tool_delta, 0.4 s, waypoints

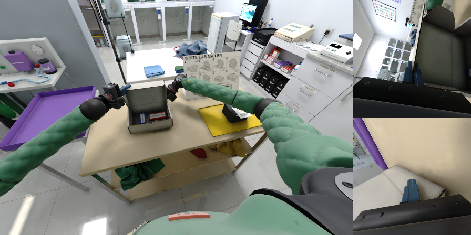R -119 575 647, -71 58 -40, 57 80 15, 0. L -246 387 563, 42 11 90, 3 99 -13, 2. Base. Head -14 47. Camera 1443, 0 74 68, 100 0 0

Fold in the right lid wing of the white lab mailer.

R500500500500500500501 L499511502530499523498 B500500500
